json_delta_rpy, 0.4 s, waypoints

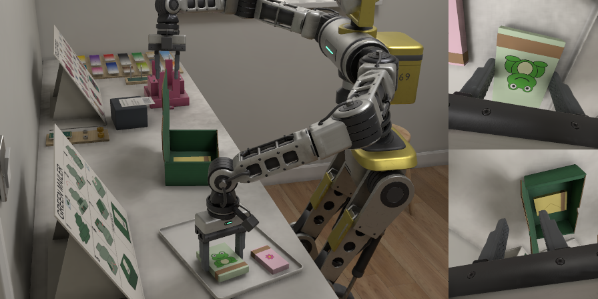R 561 -178 239, 4 26 -96, -100 5 -3, 44. L 449 482 25, 0 0 -100, 92 40 0, 74. Base. Camera 553 1552 792, -9 -90 -42, -100 9 1

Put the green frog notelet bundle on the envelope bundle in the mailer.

{"right": {"position": {"x": -0.3, "y": -0.3, "z": 0.2}}, "left": {"position": {"x": -2.1, "y": -58.8, "z": 57.5}, "rotation": {"roll": 0.0, "pitch": -0.3, "yaw": -5.3}, "grip": 0.60}}
